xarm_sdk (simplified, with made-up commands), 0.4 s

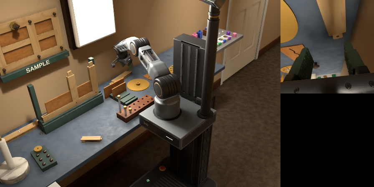R -185 -597 914, -36 -7 -93, 7 -100 5, 60. Base. Camera 1063 882 1964, -56 -61 -56, -71 70 -5
arm.set_servo_cartesian([-185.1, -596.7, 913.7, 177.2, 21.2, 3.3])
arm.set_gripper_position(543)
base.move(0.0, 0.0, 0.0)

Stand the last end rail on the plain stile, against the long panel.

arm.set_servo_cartesian([-195.9, -607.8, 891.6, 180.2, 19.7, 8.4])
base.move(0.1, 0.0, 0.0)
